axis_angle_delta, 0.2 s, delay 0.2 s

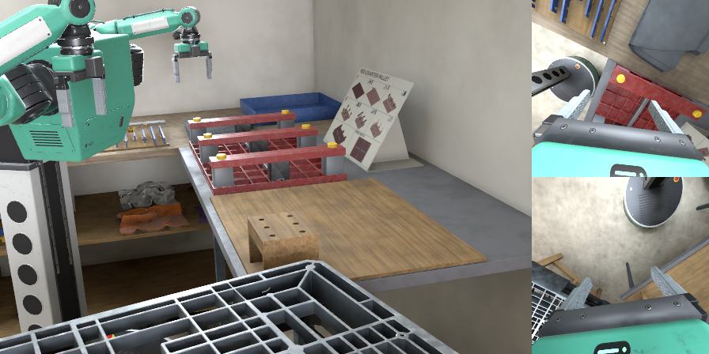R 327 -385 337, 0 0 -100, 0 100 0, 110. L 129 623 260, 0 0 -100, 71 71 0, 110. Base. Camera 1037 -1473 576, -29 91 -29, 96 29 -4

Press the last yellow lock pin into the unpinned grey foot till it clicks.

done
